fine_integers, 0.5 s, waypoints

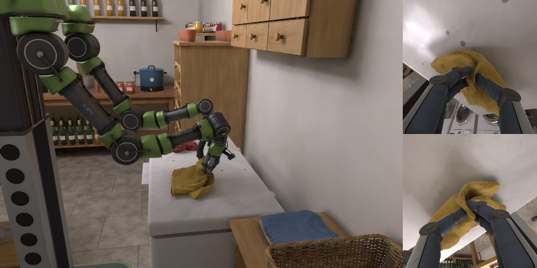R 599 -63 942, -31 5 -95, -64 -75 17, 0, tips 0 -11 144, 12 2 147, -12 6 147. L 597 70 942, -31 -6 -95, 68 -71 -17, 1, tips 0 14 145, 12 -4 148, -12 -5 147. Base. Camera 416 -1146 1484, 13 94 -32, 99 -14 1
59912,-6311,94181,28450,-10811,-4833,0,0,-1111,14403,1152,190,14676,-1151,572,14723,59696,6957,94244,-28107,-11718,4806,105,0,1355,14533,1152,-405,14775,-1151,-515,14714,0,0,0

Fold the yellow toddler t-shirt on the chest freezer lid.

62272,-6263,90948,28373,-10873,-4974,0,0,1561,12907,1152,-2098,13348,-1152,-1718,13463,62059,7058,91087,-28050,-11691,4960,0,0,-1651,12811,1152,2093,13306,-1151,1760,13400,-3,-21,0
